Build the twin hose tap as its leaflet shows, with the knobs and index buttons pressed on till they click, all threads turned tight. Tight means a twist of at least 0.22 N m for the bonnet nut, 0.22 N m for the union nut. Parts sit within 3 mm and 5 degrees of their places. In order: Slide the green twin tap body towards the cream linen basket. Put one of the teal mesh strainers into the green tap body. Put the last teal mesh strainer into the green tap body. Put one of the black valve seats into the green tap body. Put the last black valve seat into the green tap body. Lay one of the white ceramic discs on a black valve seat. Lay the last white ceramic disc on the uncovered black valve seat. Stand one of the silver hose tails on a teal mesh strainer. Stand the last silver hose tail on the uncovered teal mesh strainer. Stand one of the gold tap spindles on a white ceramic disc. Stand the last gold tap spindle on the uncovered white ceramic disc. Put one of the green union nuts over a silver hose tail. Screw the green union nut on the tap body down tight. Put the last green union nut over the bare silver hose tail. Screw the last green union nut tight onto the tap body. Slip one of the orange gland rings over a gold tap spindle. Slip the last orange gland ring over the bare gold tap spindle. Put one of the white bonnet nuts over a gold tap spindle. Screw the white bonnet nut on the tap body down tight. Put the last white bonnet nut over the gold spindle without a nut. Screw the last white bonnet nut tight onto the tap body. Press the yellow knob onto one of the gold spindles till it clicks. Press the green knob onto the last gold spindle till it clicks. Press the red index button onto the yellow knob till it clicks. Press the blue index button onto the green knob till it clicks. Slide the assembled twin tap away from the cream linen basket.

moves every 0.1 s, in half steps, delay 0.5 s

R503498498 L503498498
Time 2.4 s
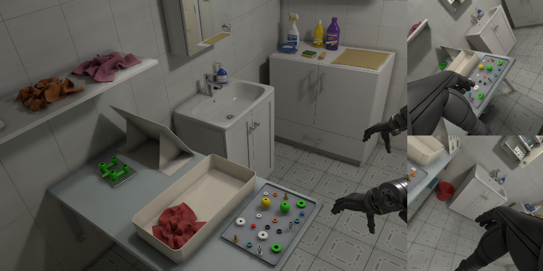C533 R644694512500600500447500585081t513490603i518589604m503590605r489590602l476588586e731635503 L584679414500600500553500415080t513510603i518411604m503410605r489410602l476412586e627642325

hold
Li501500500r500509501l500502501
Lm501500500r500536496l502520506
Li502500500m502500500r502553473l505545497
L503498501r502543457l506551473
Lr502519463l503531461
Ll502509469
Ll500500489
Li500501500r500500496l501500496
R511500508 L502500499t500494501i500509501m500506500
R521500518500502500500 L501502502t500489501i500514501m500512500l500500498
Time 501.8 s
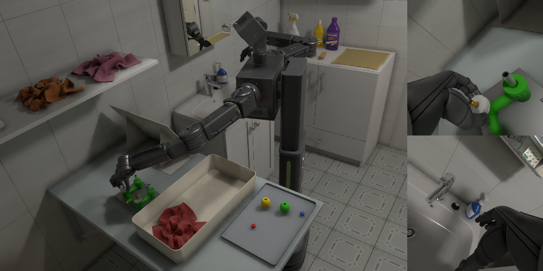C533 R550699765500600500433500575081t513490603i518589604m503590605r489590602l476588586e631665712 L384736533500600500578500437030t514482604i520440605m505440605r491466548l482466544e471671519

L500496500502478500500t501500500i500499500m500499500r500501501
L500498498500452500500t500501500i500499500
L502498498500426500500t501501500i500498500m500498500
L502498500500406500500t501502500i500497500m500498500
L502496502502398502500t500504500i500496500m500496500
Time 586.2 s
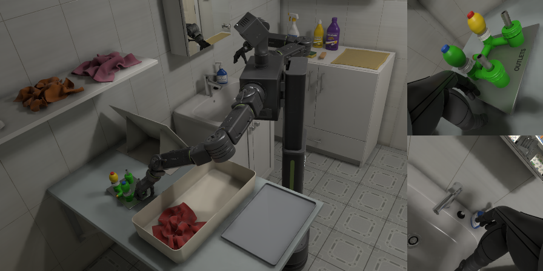C533 R540699764500600500428500569081t513490603i518589604m503590605r489590602l476588586e625666717 L408744524500600500599500517035t512484604i520437605m505437605r492466554l482467549e496670502

L500504482500550500500
L499510484498550500500
L496512487498550500500
L496512491500550500500
L493512495500546500500
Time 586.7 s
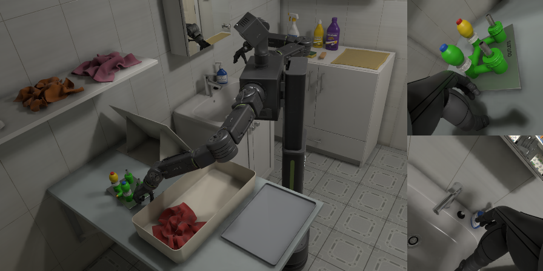C533 R540699763500600500428500569081t513490603i518589604m503590605r489590602l476588586e625666717 L409744518501600500598499481037t512486604i520436605m505436605r492467555l482467550e497670501

L492512498500540500500
L494508499498528500500
L498504500
hold
hold
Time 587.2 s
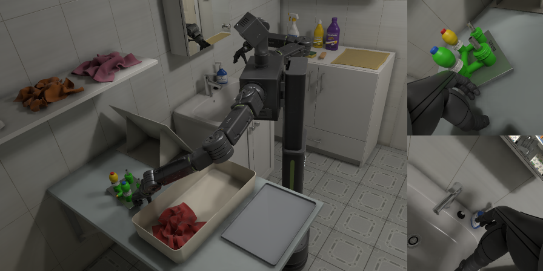C533 R540699763500600500428500569081t513490603i518589604m503590605r489590602l476588586e625666717 L408746514502600499585498447037t512486604i520436605m505436605r492467555l482467550e493672504

Li501499500m500499501
hold
hold
L499502504m500498500
L496504509498502498500
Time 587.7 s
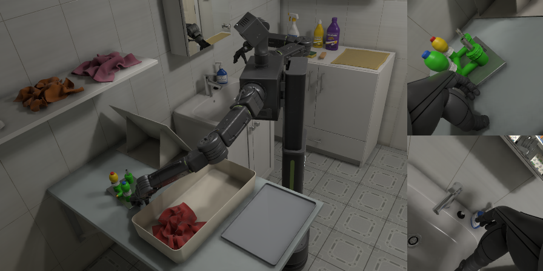C533 R540699764500600500428500569081t513490603i518589604m503590605r489590602l476588586e625665717 L407748514502600498574498432036t512486604i520436605m505437605r492467555l482467550e488675507

L490504518e482496511
L485502526m501497501e481498513
L479504535m501494502
L473504544i500497500m501492502
L467506553
L461508560i500491501m501488503
L458508565i501486503m501484505
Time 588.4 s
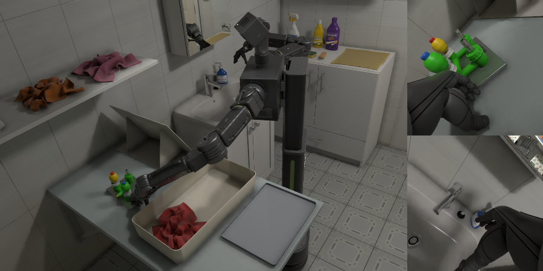C533 R540699763500600500427500569081t513490603i518589604m503590605r489590602l476588586e625666717 L406747515502600498573497432034t512486604i520437605m505440604r492467555l482467550e488675508

L456508569i502481505m501479507
L457512563i502478505m501478506
L460514557i502478504m501478505
L463516552i503477504m500478505
L469516545i503477503m501475505
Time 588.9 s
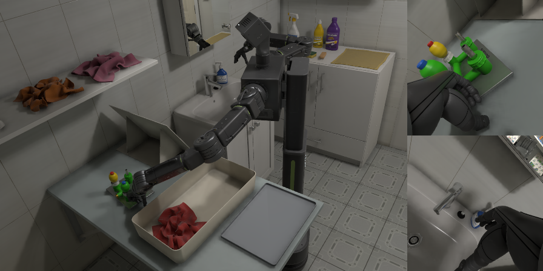C533 R541699763499600500427500569081t513490603i518589604m503590605r489590602l476588586e624666717 L402747521502600498573497432020t512486604i518454600m505452599r492467555l482467550e484675510

L476518536i503477502m501474504
Li503478502m501473504
Li502480501m501472503
Li502480501m501470502
Li502480500m501470501
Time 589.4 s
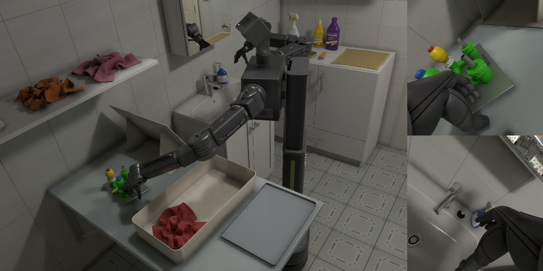C533 R541699763499600500427500569081t513490603i518589604m503590605r489590602l476588586e624666717 L395746531501600499574499432028t512486604i519443603m505446603r492466555l482467550e478677515

Lm501469500
L494516511498502500500m501469499
L500504502501502506500m501468499
L502500498505502513500i502485499
L500500502506504520500i501490499m502472498
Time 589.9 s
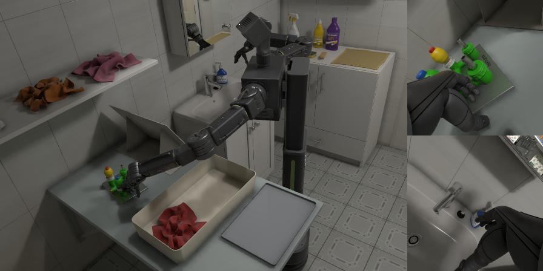C533 R541699763499600500427500569081t513490603i518589604m503590605r489590602l476588586e624666717 L394745533500600499574499432035t512486604i520435605m505441605r492466555l482467550e477677517

L497500505507504524500i501495499m501477498
L496502509507504528500m501480497
L496502509506504524500i499508500
Li498513500m501484498
L496500509i498514500m501487498
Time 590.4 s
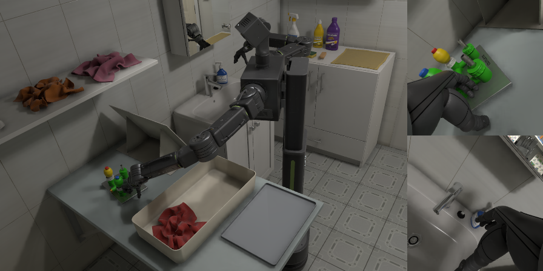C533 R540699763500600500428500569081t513490603i518589604m503590605r489590602l476588586e624666717 L394745532495600502573505432047t512486604i522423606m505429606r492466555l482467550e480677514

Lm501493499
Lm501494500
Li500502500m501496500
Lm501497500
Lm501499500
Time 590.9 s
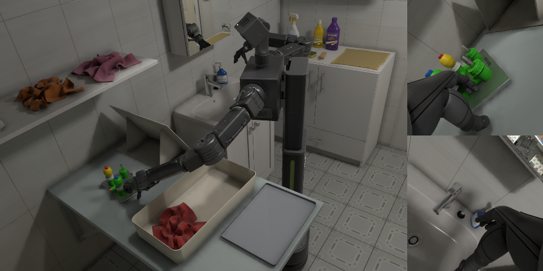C533 R540699763500600500428500569081t513490603i518589604m503590605r489590602l476588586e625666717 L394746532480598506570519431048t512486604i521429605m505421606r492466555l482467550e485678510

Lm501500500
L498504508m501501501
L496504511m501502501
L493504517m501503501
L489504524m501504500
L484506531m501505500
L480508539m501502500e475500522
